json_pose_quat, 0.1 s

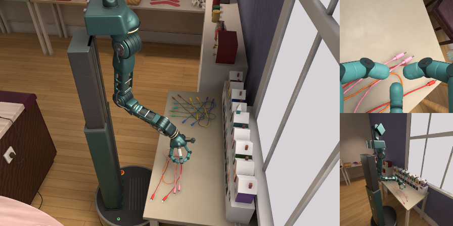R 328 -232 124, 14 -63 -77, -89 -42 18, 21, tips 0 -19 136, 16 9 136, -16 9 136. Base. Camera 172 -1120 1309, 7 74 -67, 100 -8 2
{"arm": {"position": [0.328, -0.232, 0.124], "rotation": [0.250, 0.809, -0.478, 0.235], "gripper": 0.021, "thumb": [0.000, -0.019, 0.136], "index": [0.016, 0.009, 0.136], "middle": [-0.016, 0.009, 0.136]}, "base": [0.000, 0.000, 0.000]}

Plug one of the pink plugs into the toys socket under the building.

{"arm": {"position": [0.326, -0.235, 0.116], "rotation": [0.256, 0.790, -0.531, 0.168], "index": [0.016, 0.010, 0.137], "middle": [-0.016, 0.010, 0.137]}, "base": [0.000, 0.000, -0.001]}
